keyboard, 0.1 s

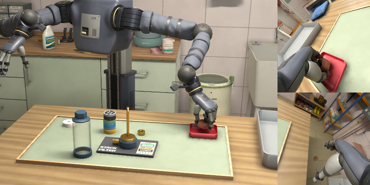R -509 452 1604, 0 100 0, -58 0 -81, 96, tips 15 -12 123, 21 106 124, 4 106 125, -13 107 122, -28 104 102. L 261 652 1470, 1 100 -1, -72 2 69, 19, tips 15 -22 124, 15 -69 125, 7 -43 72, -10 -40 64, -21 -39 58. Base. Camera 693, 0 33 95, 100 0 0

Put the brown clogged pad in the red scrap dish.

L> f4 x4
